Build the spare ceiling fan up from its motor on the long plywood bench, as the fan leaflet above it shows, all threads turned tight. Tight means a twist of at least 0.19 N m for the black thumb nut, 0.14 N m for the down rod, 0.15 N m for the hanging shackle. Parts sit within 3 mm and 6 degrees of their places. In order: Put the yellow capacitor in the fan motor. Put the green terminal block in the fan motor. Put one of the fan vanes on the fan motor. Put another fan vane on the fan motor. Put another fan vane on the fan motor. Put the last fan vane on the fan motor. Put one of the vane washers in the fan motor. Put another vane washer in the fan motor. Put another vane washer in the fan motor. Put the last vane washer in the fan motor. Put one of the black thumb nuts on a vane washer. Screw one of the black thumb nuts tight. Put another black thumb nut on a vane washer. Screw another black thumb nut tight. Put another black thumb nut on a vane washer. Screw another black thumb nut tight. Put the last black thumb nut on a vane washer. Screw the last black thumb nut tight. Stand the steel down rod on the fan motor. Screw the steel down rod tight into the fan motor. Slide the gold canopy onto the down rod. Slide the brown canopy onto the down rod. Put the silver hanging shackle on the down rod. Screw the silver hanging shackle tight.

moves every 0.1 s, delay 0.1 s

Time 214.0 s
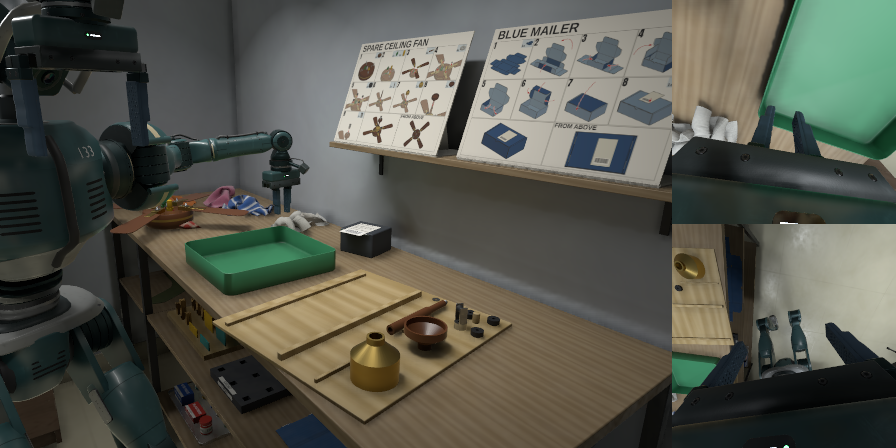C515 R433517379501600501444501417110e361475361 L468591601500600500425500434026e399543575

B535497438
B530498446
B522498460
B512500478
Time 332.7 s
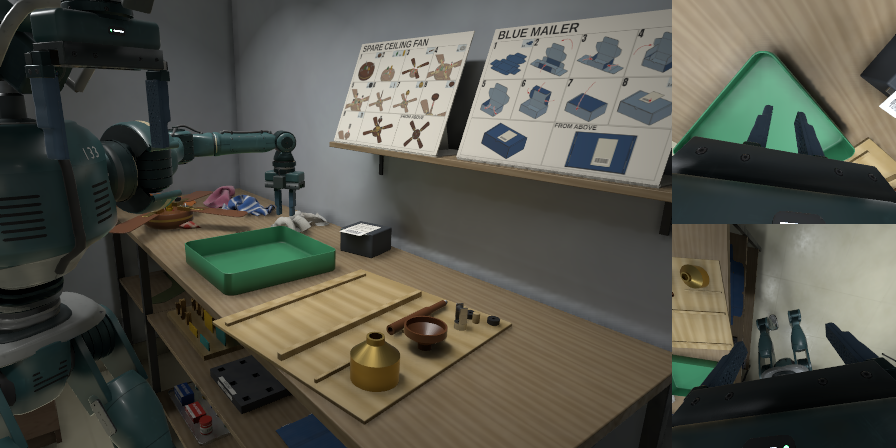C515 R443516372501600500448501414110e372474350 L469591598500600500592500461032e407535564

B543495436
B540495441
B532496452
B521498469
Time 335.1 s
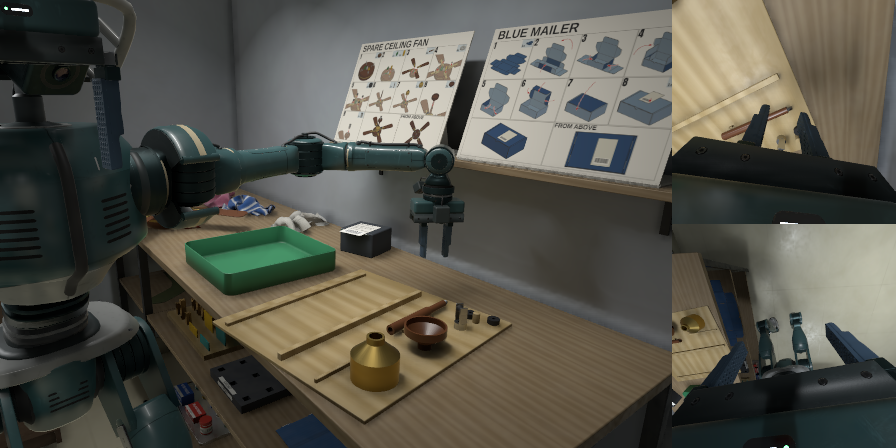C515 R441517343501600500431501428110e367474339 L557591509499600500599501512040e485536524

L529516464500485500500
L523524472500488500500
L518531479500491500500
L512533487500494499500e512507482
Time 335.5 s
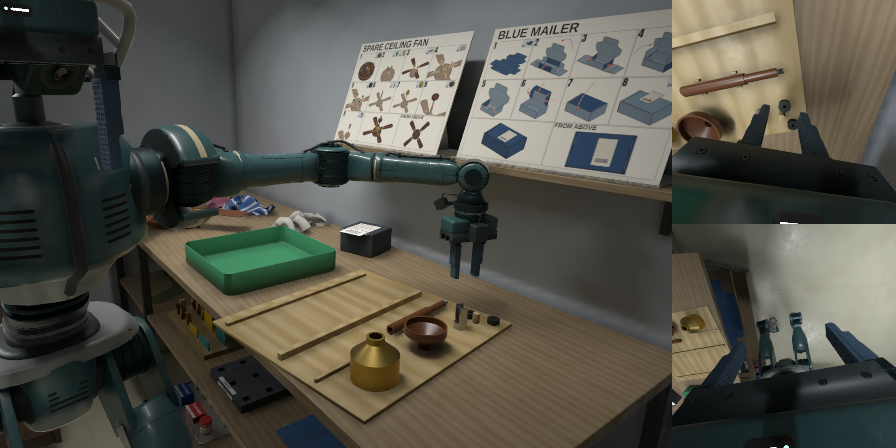C515 R441517343501600500431501428110e367474339 L571600492499600500593500536040e499540506

L506529493500497499500e505504490
L502517498
hold
hold
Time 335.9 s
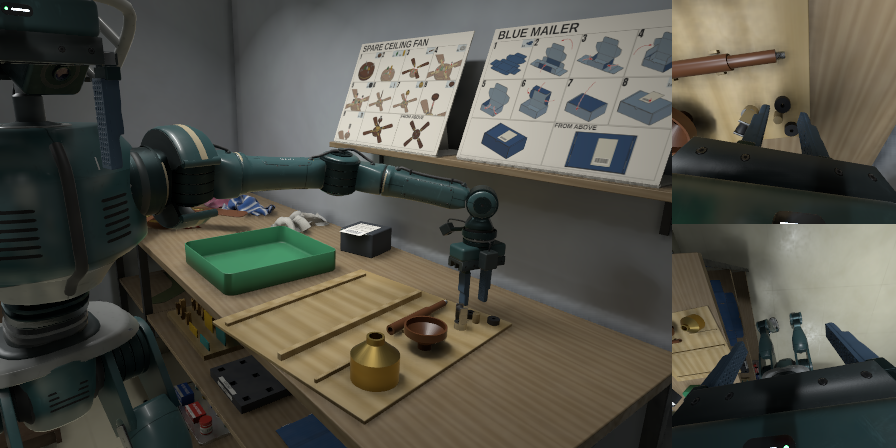C515 R441517343501600500431501428110e367474339 L574610490500600500592500540040e501542503

hold
L500500500
hold
L499500500
hold
L500500501
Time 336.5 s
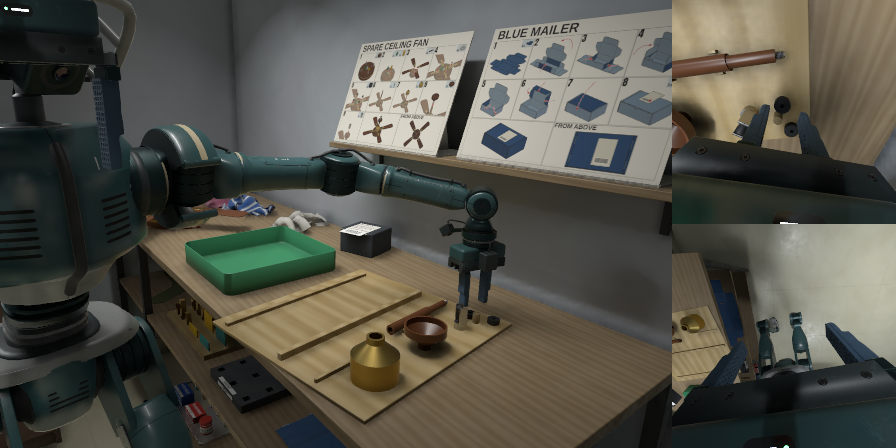C515 R441517343501600501431501428110e367474339 L573610490500600500592500539040e501542504

hold
hold
L498510500
L497520500
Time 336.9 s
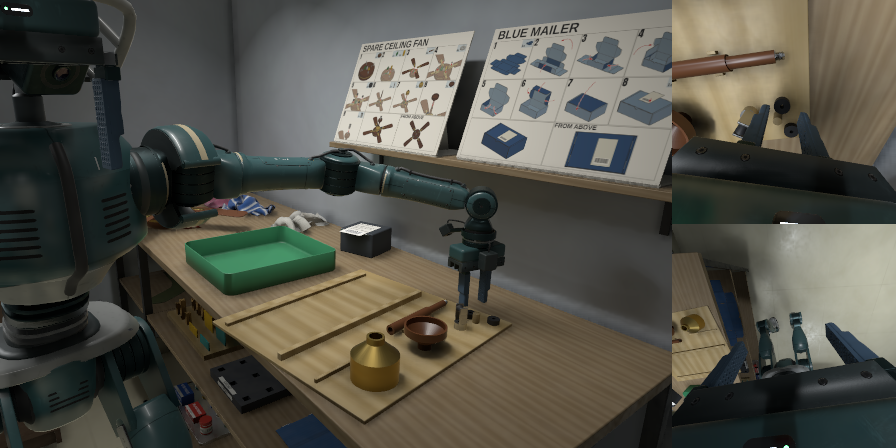C515 R441517343501600500431501428110e367474339 L573610490500600500592500539040e501542504

L498521500
L500514500
L500507500
hold
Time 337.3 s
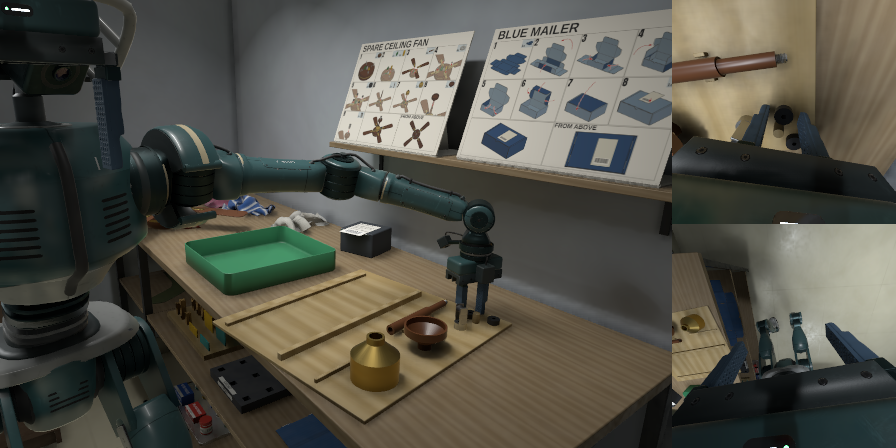C515 R441517343501600500431501428110e367474339 L573617490500600500592500539040e501544503

hold
L500500500500500500460
hold
hold
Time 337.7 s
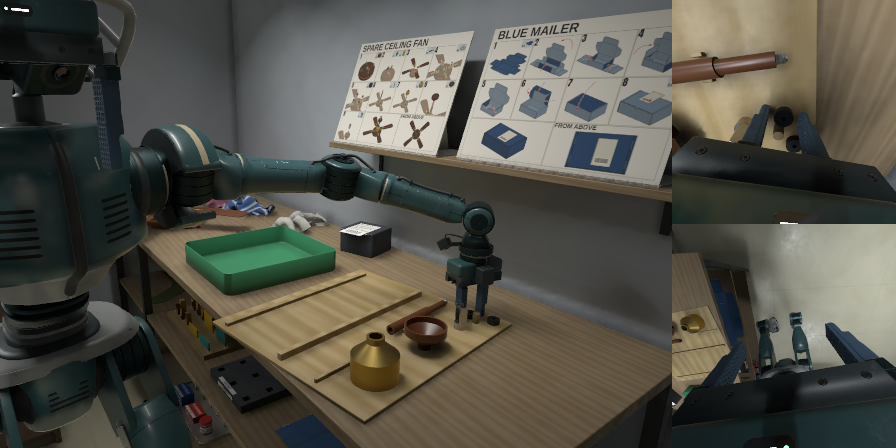C515 R441517343501600500431501428110e367474339 L573618490500600500592500539035e501544503

hold
hold
hold
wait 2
L500483499
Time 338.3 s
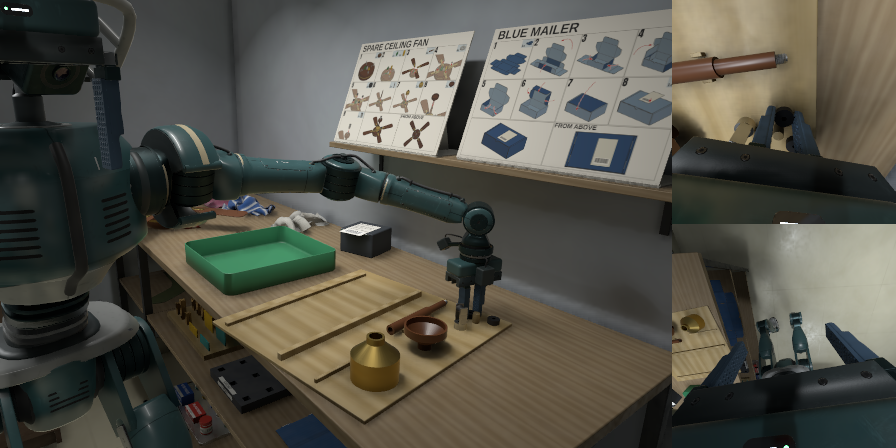C515 R441517343501600500431501428110e367474339 L573618490500600500592500539025e501544503

L499466499
L494453496
L487451492
L477455484
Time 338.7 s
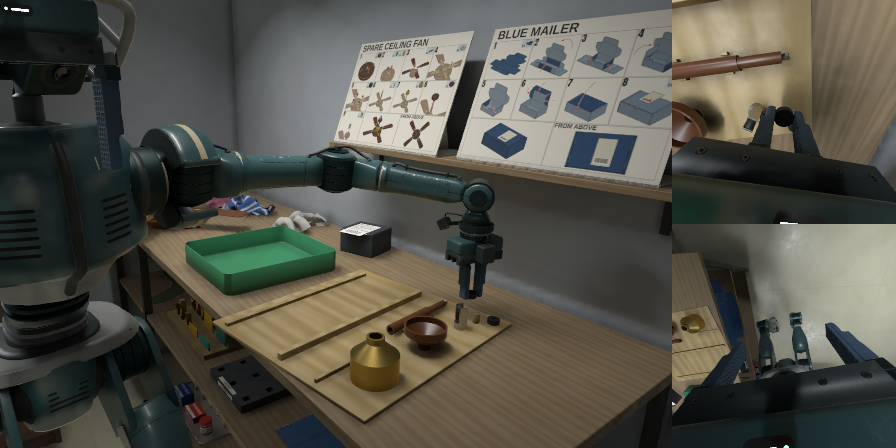C515 R441517343501600500431501428110e367474339 L570600488500600500592500539025e498539508

L469463478
L468477478
L473490482
L484498488
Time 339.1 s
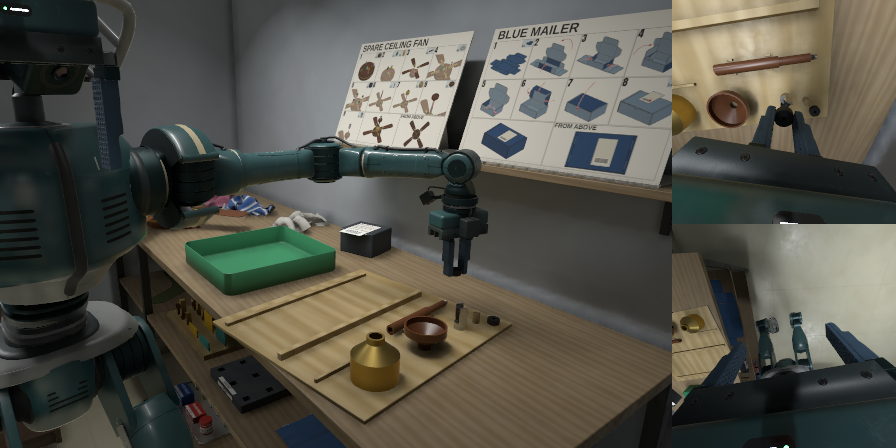C515 R441517343501600501431501428110e367474339 L558589479501600500592499539025e492537516

hold
hold
hold
B496500504
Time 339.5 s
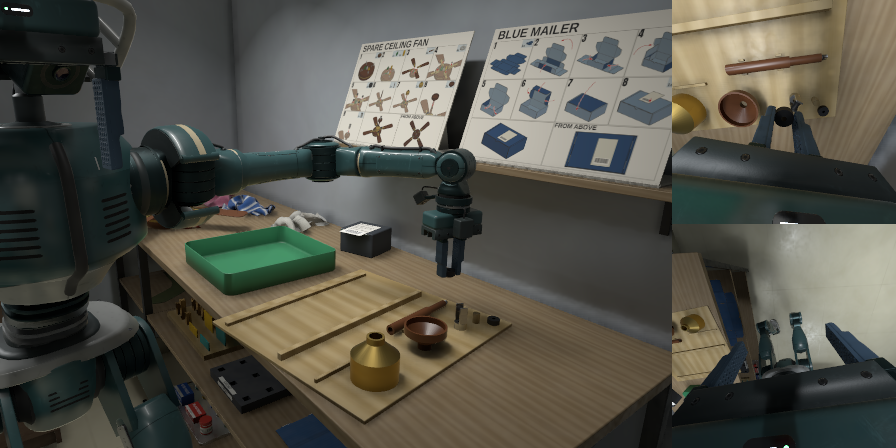C515 R441517343501600500431501428110e367474339 L556590478500600500592500539025e492537516

B487500517
B475500534
B463500550
B455500561
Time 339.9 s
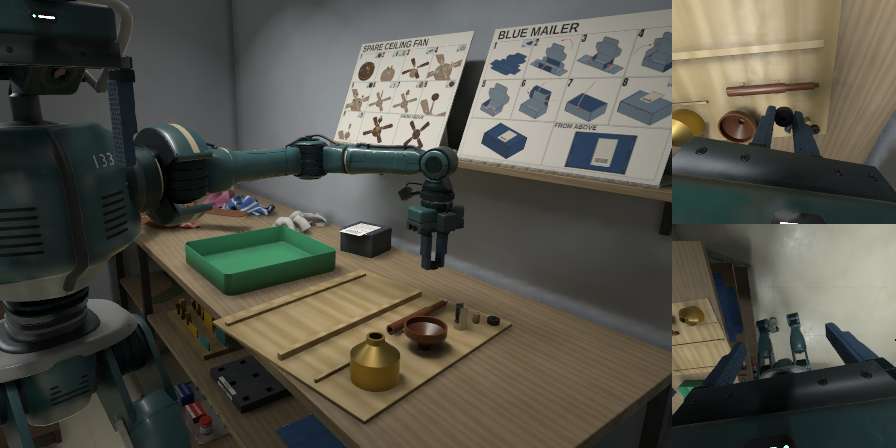C515 R442517354500600501438501422110e369474344 L545590499500600500588500547025e478537531

B451500566
B451499566
B455499560
B464499550
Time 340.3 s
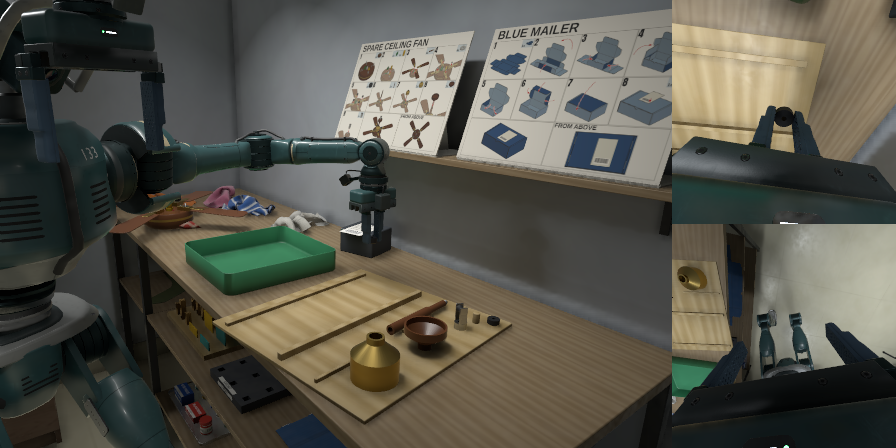C515 R440516381500600500454501411110e370474356 L513590542500600500577500563025e441537561

B475500534
B488500517
B493502510
B487506520
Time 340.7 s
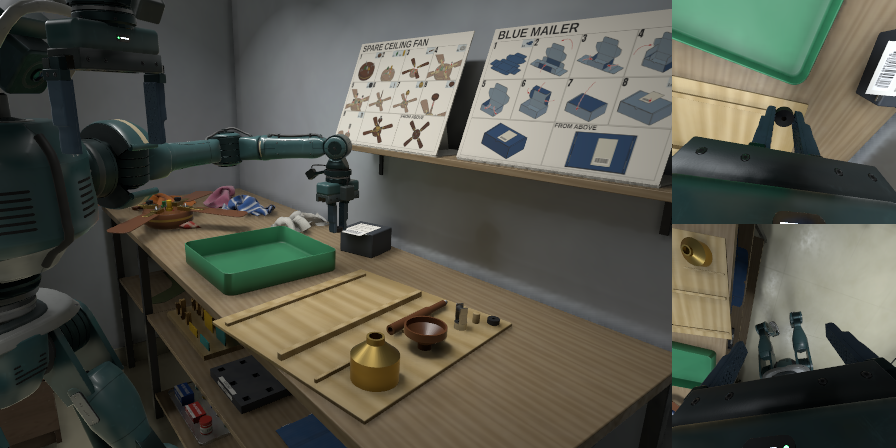C515 R438516389501600500460501408110e370474360 L500589556500600500573500568025e427537569

B474511538
B462514554
B454516564
B452516568
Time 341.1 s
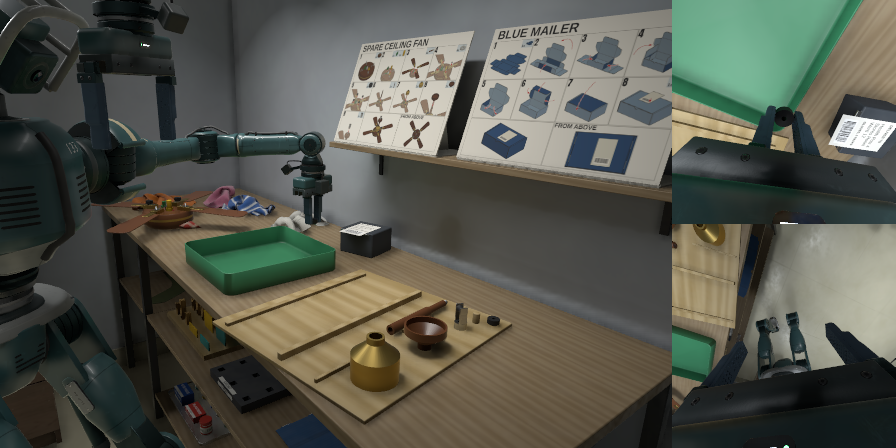C515 R436517409500600501471501404110e372474369 L478590581500600500564500577025e409537583

B453516566
B459515558
B467512546
B479508531
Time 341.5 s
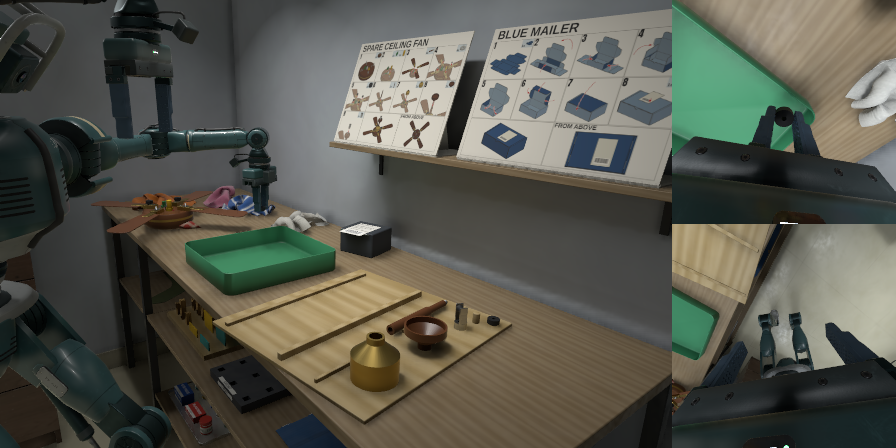C515 R428516438500600501489501401110e373474387 L437590615500600499549500587025e367537604

hold
hold
hold
hold
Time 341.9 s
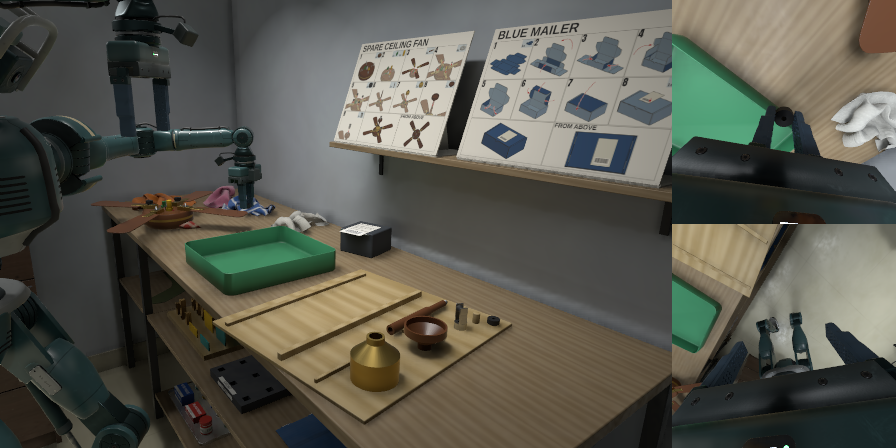C515 R426517442500600501493501400110e372474392 L429590620500600500546500589025e355537609

hold
hold
hold
hold
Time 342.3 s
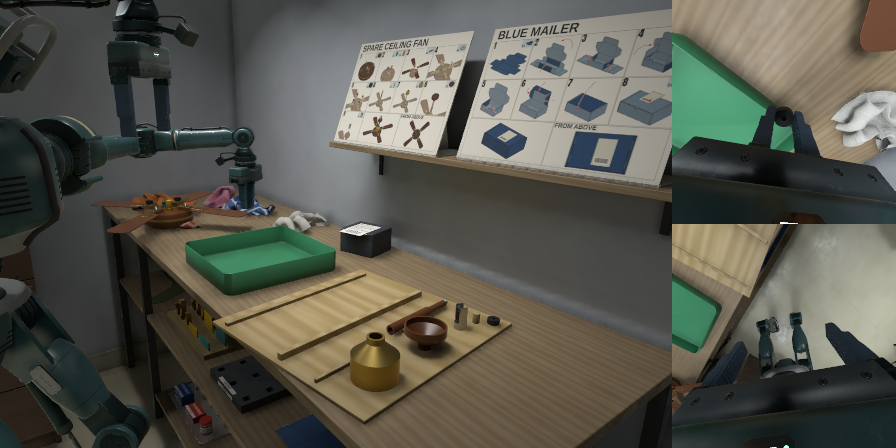C515 R426517442500600501493501400110e372474392 L429590620500600500546500589025e355537608

hold
L491500507500486500500
L481499515500471500500
L472498523500459500500
L468499526499452500500
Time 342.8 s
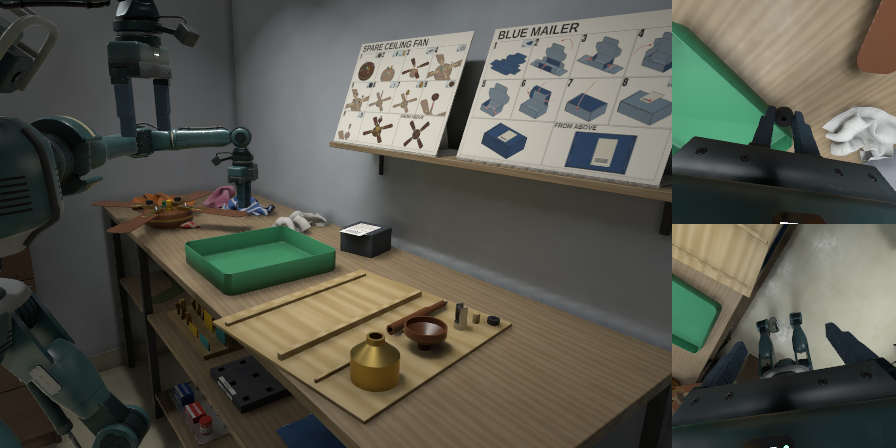C515 R426517443500600501493501400110e372474392 L425589623500600500527500596025e352537609

L467499527499449500500
L467498527500448500500
L466498527500448500500
L466499527500448500500e477499499
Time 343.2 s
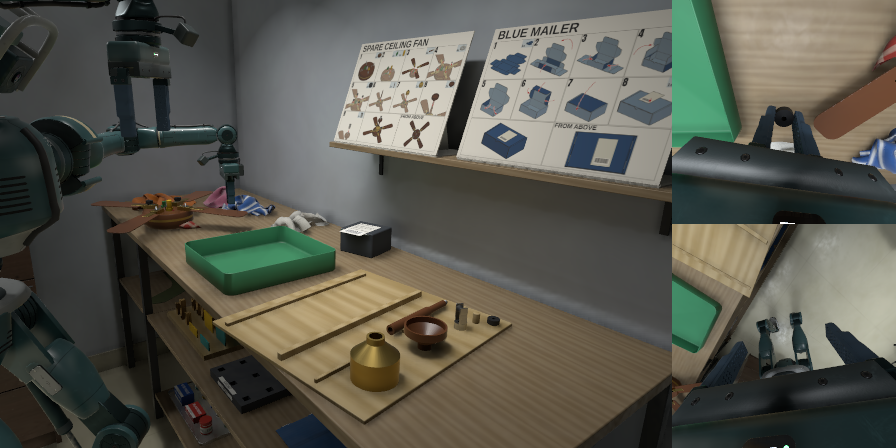C515 R426517443500600501493501400110e372474392 L412589634500600500456500590025e341535609

L467499528500449500500e480501498
L467499528500449500500e482501498
L466498527499448501500
L466498527499448500500
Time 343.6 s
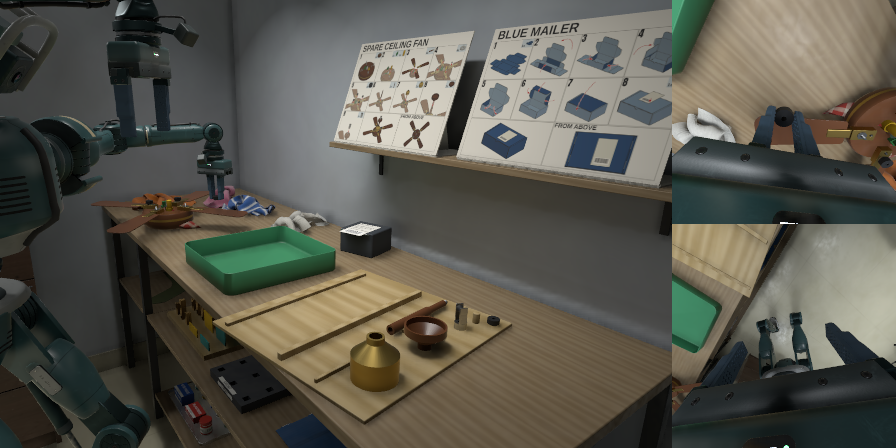C515 R426517443500600501493501400110e372474392 L397588646501600500406500534025e332535609

L466499527500448500500
L467499527500448500500
L467499527500448501500
L467500527500449501500
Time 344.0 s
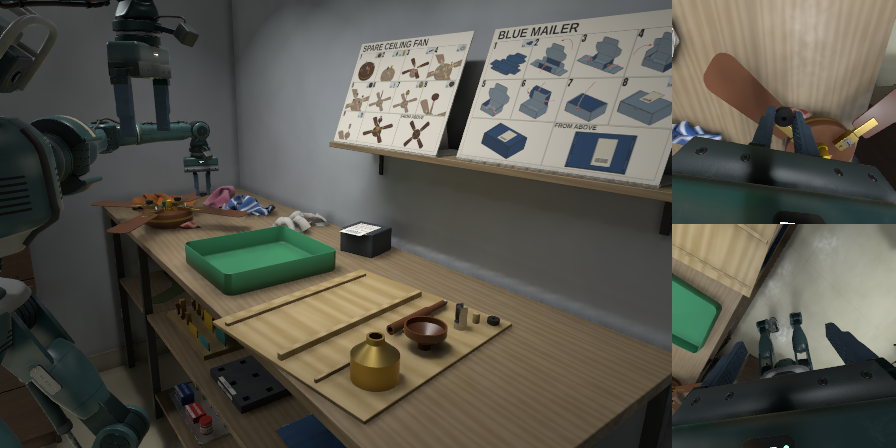C515 R426517443500600501493501400110e372474392 L381587659500600500413500451025e326533608

L467502526500450500500e497501500
L469504525500452500500e500503500
L476506519500463500500e501502500
L485508513501476501500e502504501
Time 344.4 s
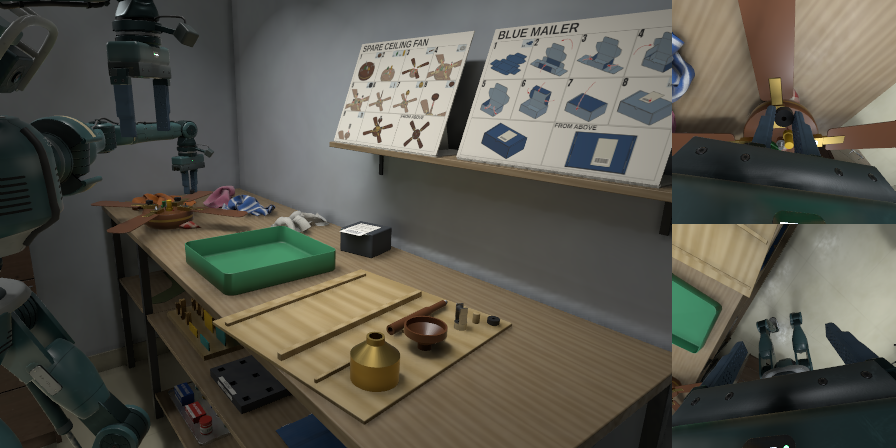C515 R426517443500600501493501400110e372474392 L367588670500600499467500406025e326534608

L493509506501488501500e501504501
L498509502500496500500e501501500
hold
hold
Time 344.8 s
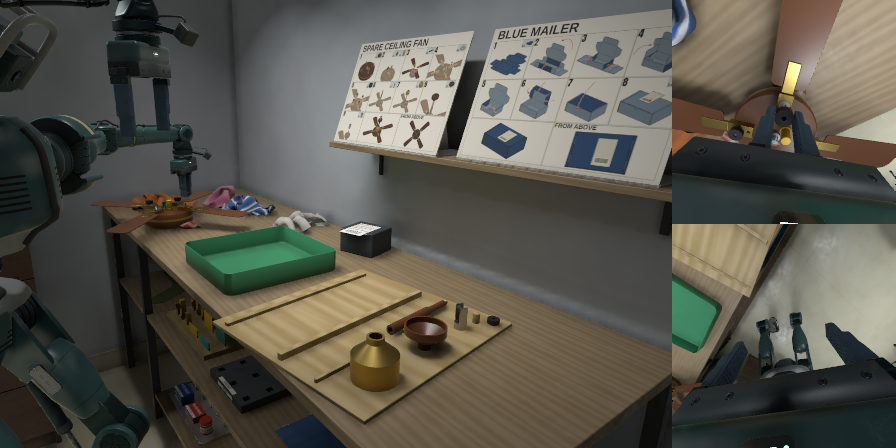C515 R426517443500600501493501400110e372474392 L365592672500600500482500402025e327535608

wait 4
L501500500
hold
hold
hold
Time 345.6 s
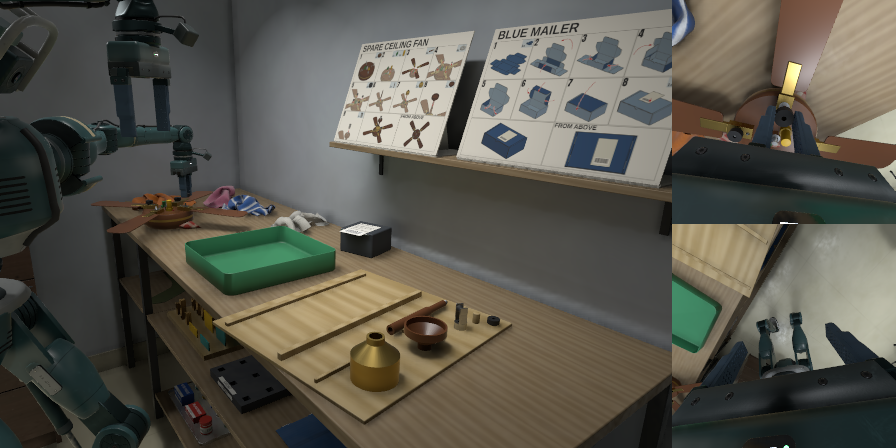C515 R426517443500600501493501400110e372474392 L365592672500600500482500402025e327535608

L498506499500498500500
L496511499
L497513500
L499512500
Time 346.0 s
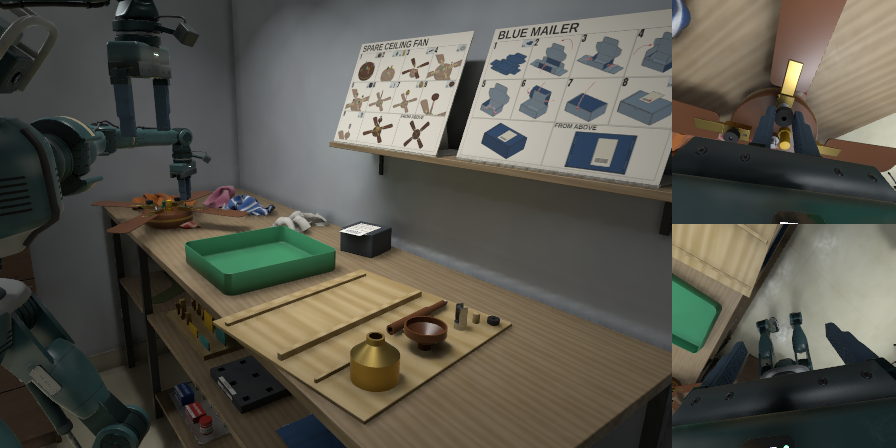C515 R426517443500600501493501400110e372474392 L364595672500600500484500401025e326535608

L500511500
L500509500
L500508500
hold
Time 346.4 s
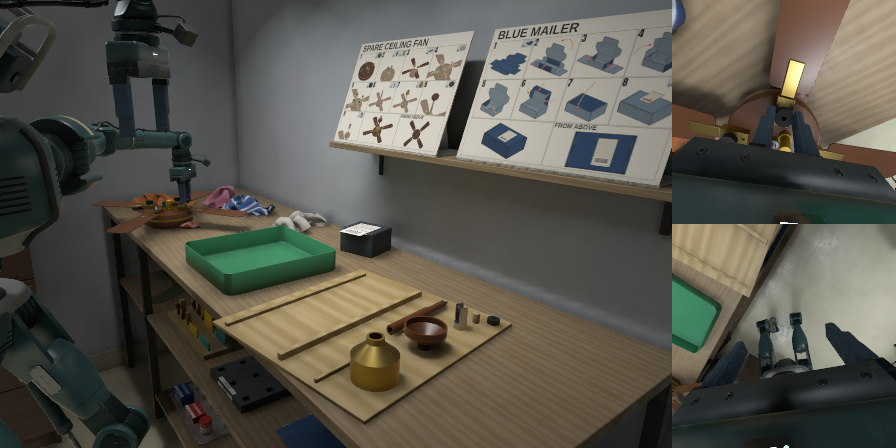C515 R426517442500600501493501400110e372474392 L364598672500600501484501401025e326536608

hold
hold
L499499500
L499493500
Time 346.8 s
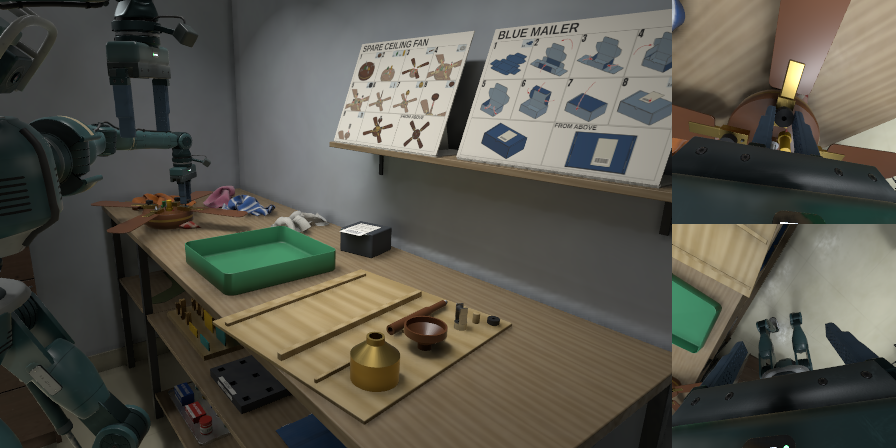C515 R426517442500600501493501400110e372474392 L364598672500600500483500401025e326536608

L499492500500499500500
hold
L500499500
hold
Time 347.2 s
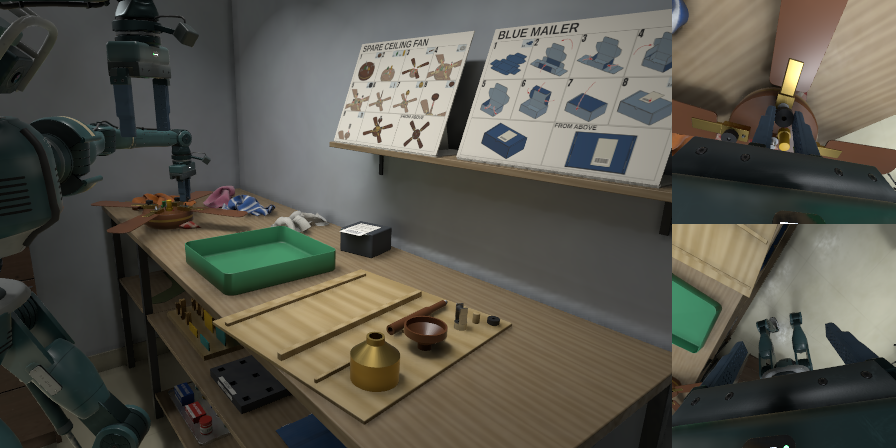C515 R426517443500600501493501400110e372474392 L364596672500600500484500401025e326535607

L500500500500500499500
L499501500499500494500
L499502500498500489500
L499505500498500491500
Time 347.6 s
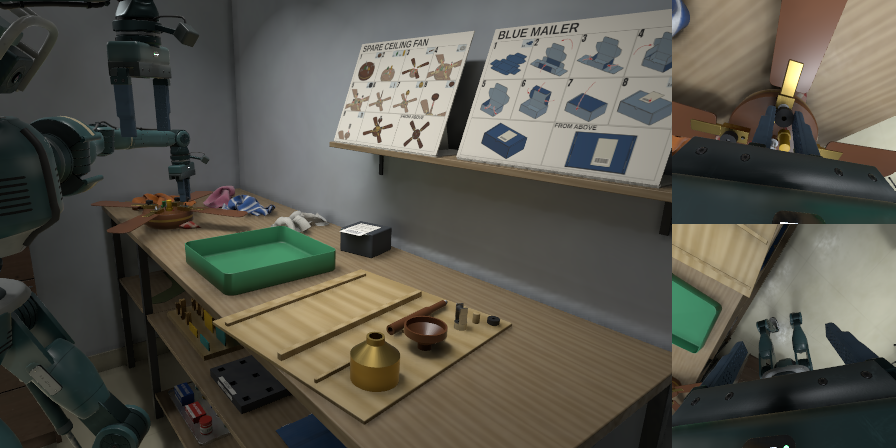C515 R426517443500600501493501400110e372474392 L363596672505600499484500401025e325536607

L500508500
L500509500
L501508500
L500505500
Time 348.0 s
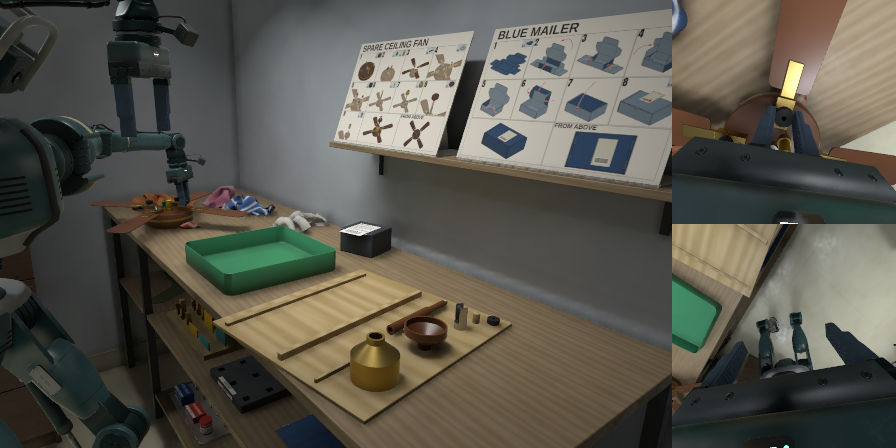C515 R426517443500600501493501400110e372474392 L363599672511599498484500401025e323538607

hold
hold
L500502500500500500510
L500502500500500500508
hold
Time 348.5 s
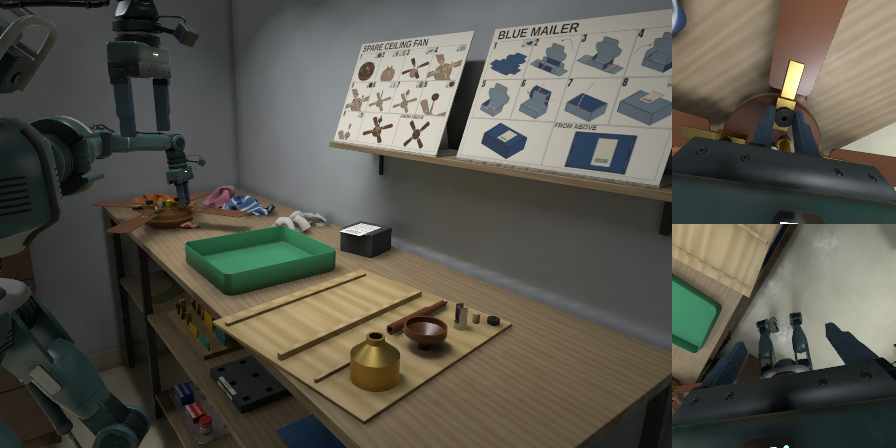C515 R426517442500600501493501400110e372474392 L363600672511599498484500401029e323538607

hold
L500500500500500501500
L500498500501500506500
L500496500502500511500
L500497500502500509500
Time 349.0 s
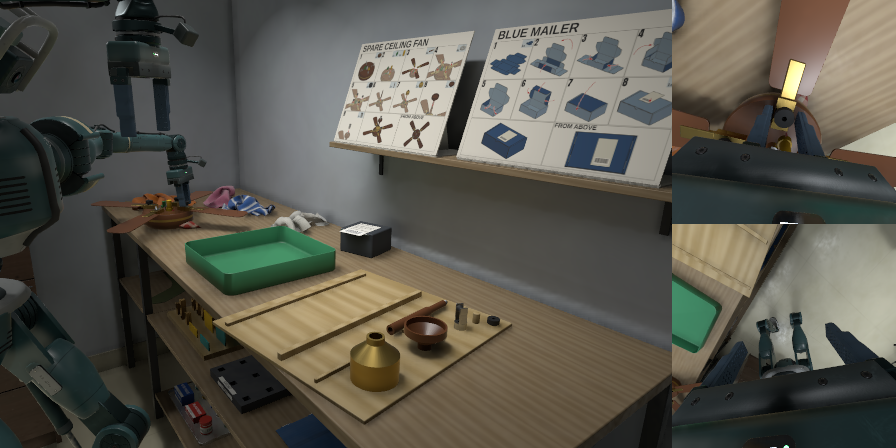C515 R426517443500600501493501400110e372474392 L363599672506600499484500401033e325536607

L500499500501500504468
hold
L500500500
hold
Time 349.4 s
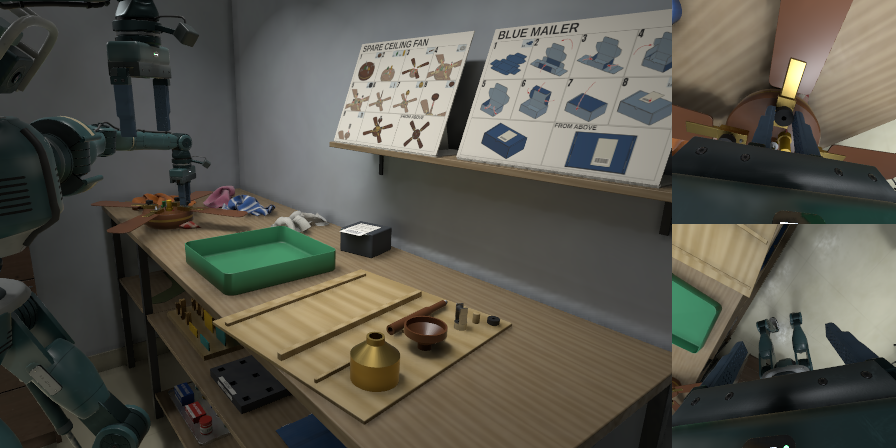C515 R426517443500600501493501400110e372474392 L363599672500600500484500401025e326536608

hold
L500501500
L500501500500504500500
L500501500500524500500
L500501500500546500500
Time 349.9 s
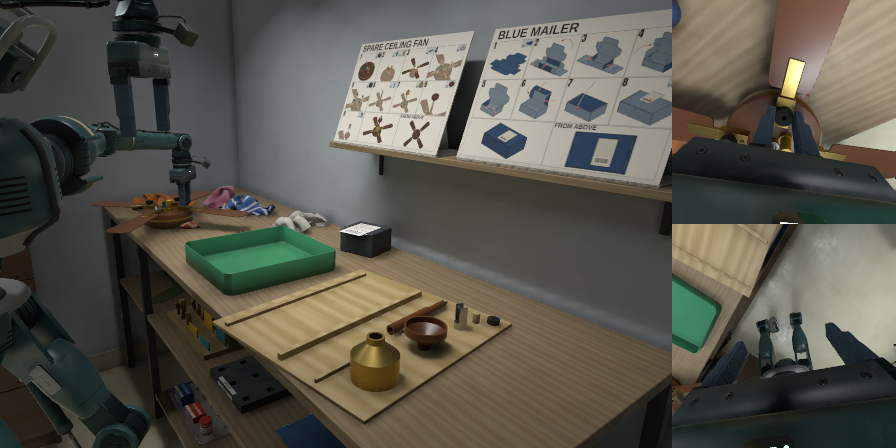C515 R426517443500600501493501400110e372474392 L363599672500600500471500404024e326536608

L500501500500557500500
L500501500500559500500
L500501500500559500500
L500501500500559500500
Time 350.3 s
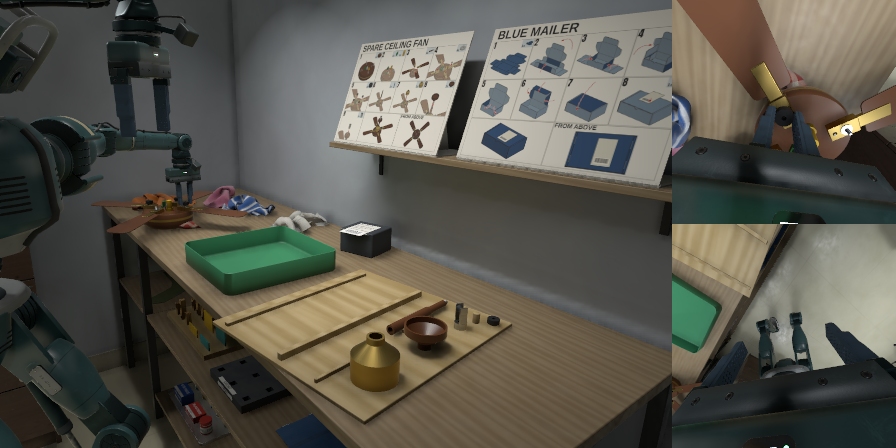C515 R426517443500600501493501400110e372474392 L363599672500600500409500459024e326536608

L500501500500559500500
L500501500500559500500
L500501500500559499500
L500501500500560499500e498504500
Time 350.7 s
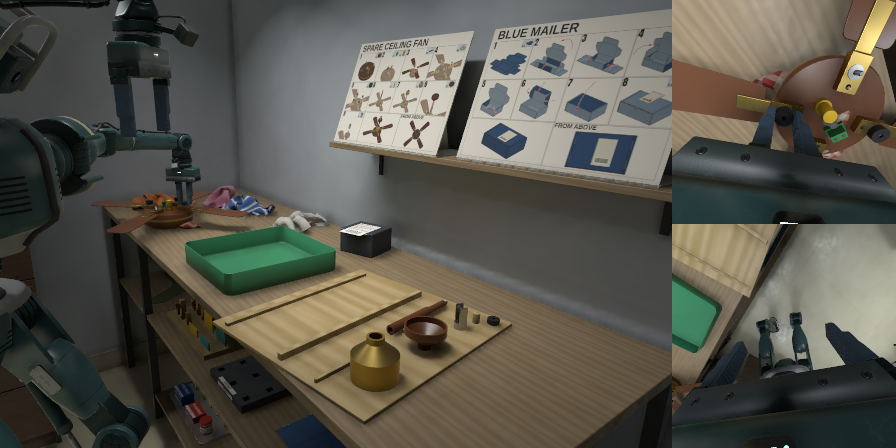C515 R426517443500600501493501400110e372474392 L363599672500600500405500532024e326536608

L500501500501559500500
L500501500501559500500
L500501500500559500500
L500501500500559500500
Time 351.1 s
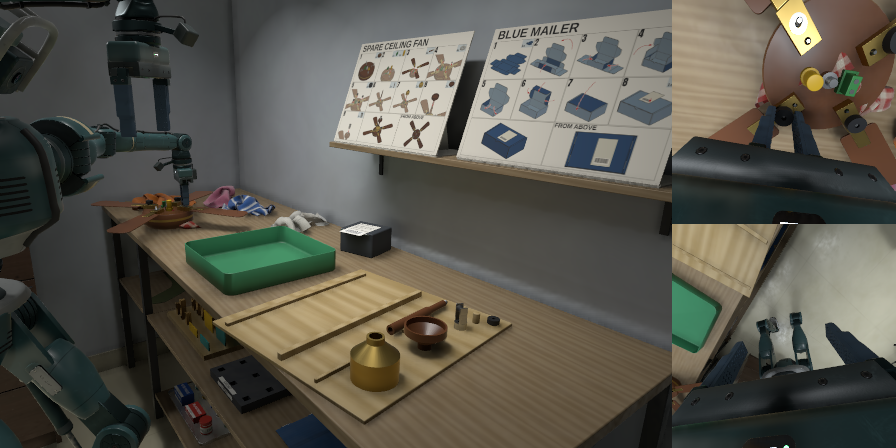C515 R426517443500600501493501400110e372474392 L363599672500600500464500593024e326537608

L500501500500559500500
L500501500500560500500
L500501500501559500500
L500501500501559500500
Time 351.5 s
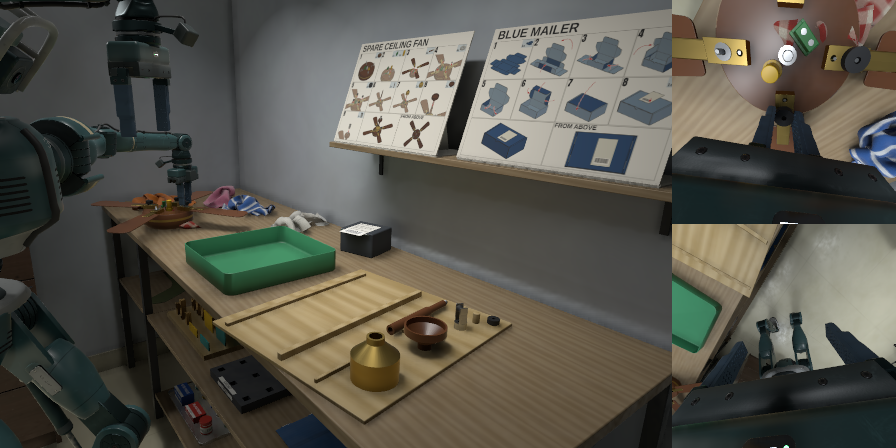C515 R426517443500600501493501400110e372474392 L363599672500600500557500582024e326537608

L500501500500559500500
L500501500500559500500
L500501500500559499500
Re500499500 L500501500500556499500e499504500
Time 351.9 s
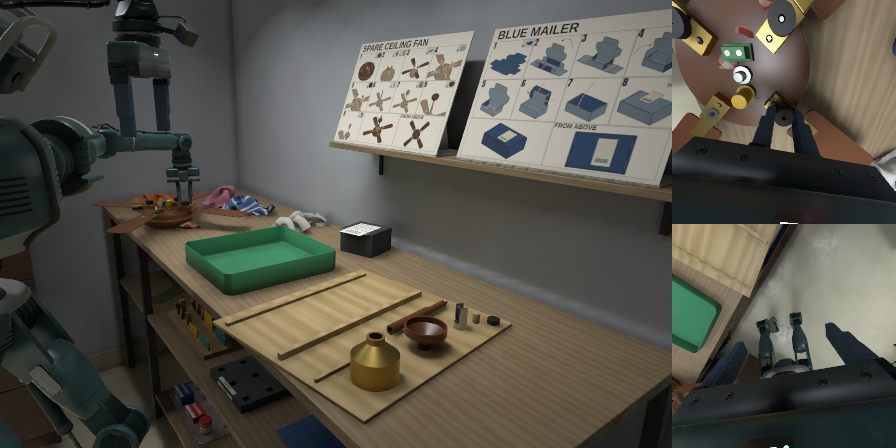C515 R426517443500600501493501400110e372474392 L363599672500600500599500511024e326537608

L500501500501536500500
hold
hold
hold
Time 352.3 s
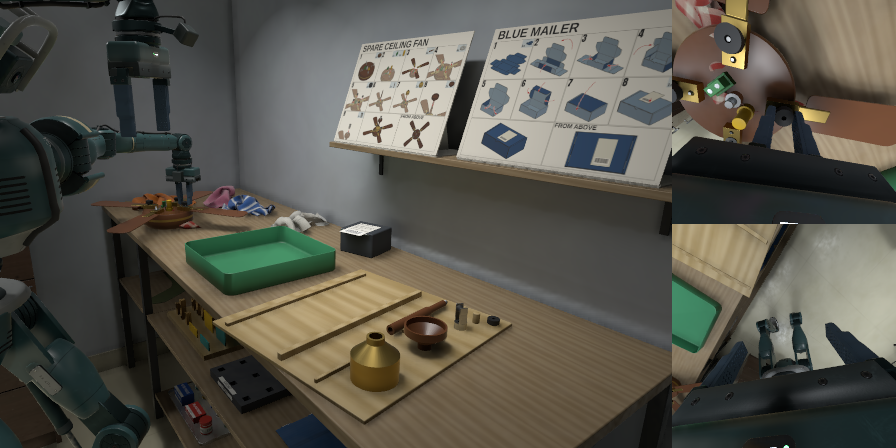C515 R426517443500600501493501400110e372474392 L363599672500600500598500479024e326538608

L500501500500500500510
L500501500499500500508
hold
hold
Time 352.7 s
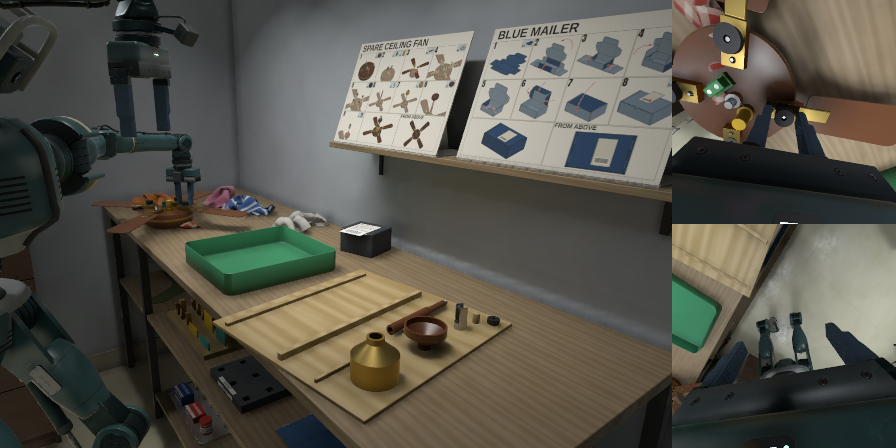C515 R426517443500600501493501400110e372474392 L363599672500600500598500478032e326538608

L500500500500486499500
L500500500500462500500
L500500500500445500500
L501499500500440500500
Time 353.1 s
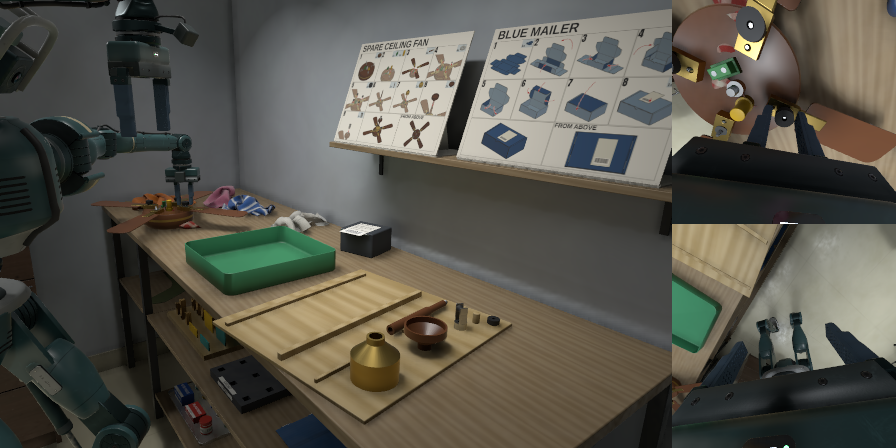C515 R426517443500600501493501400110e372474392 L363599672500600500599500514032e326538608

L500499500500439500500
L500500500500439500500
L500500500499438500500
L500500500499438500500e501501501
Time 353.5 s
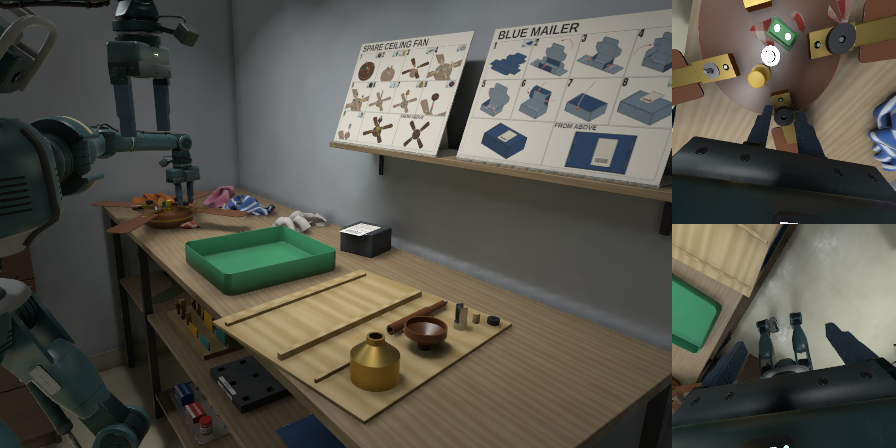C515 R426517443500600501493501400110e372474392 L363599672500600500541500591032e326537608

L500500500499439500500
L500500500500439500500
L499499500500439500500
L500499500499439500500
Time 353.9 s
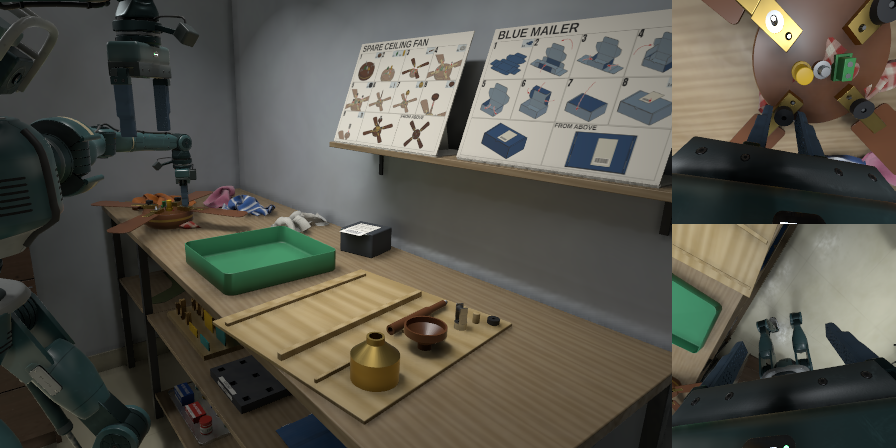C515 R426517443500600501493501400110e372474392 L363599672500600501454500589032e325537607

L500500500499439500500
L500500500499438500500e500502501
L500500500500439500500
L500500500500439500500
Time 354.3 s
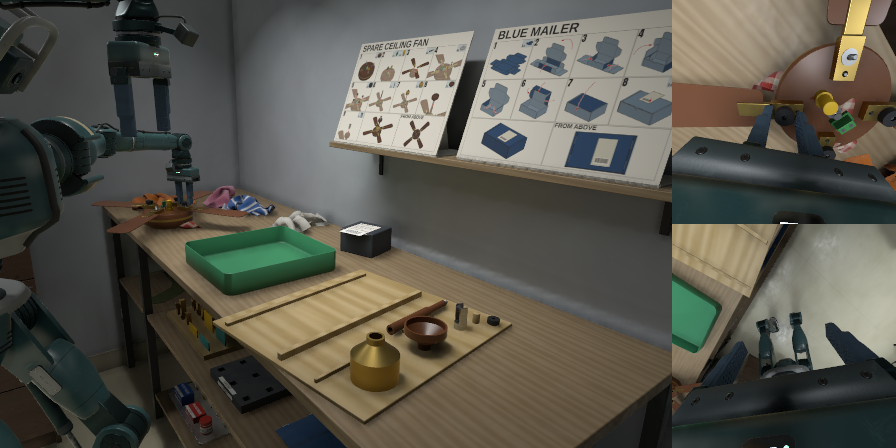C515 R426517443500600501493501400110e372474392 L363599672500600500402500520032e326537608

L500500500499439500500
L500500500499438500500
L500500500500438500500
L500499500500439500500
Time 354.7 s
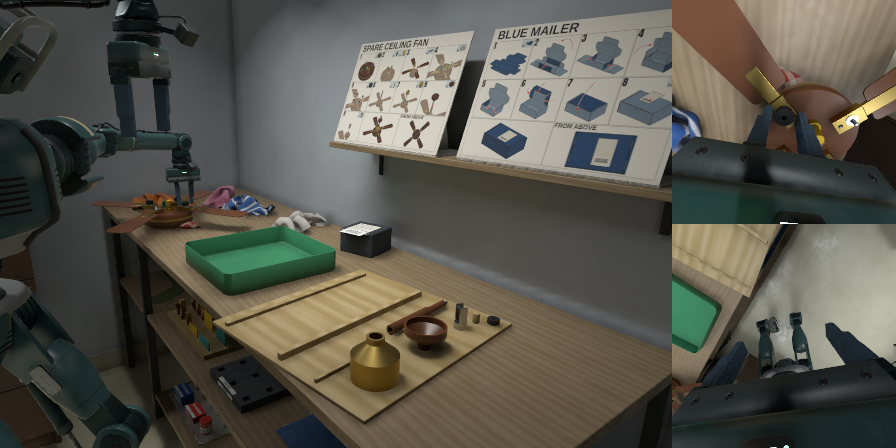C515 R426517443500600501493501400110e372474392 L363599672500600500424500435032e326536608

L500499500499439500500
L500500500499439500500
L501500500500439500500e498501499
L500500500500439500500
